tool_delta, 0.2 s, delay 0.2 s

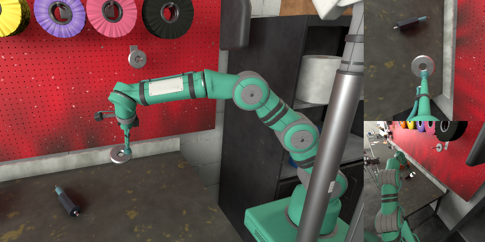R -228 479 849, -15 89 43, -42 -45 78, 0. Camera 703, 0 38 93, 100 0 0

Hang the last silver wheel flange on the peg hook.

R445554439476495498500
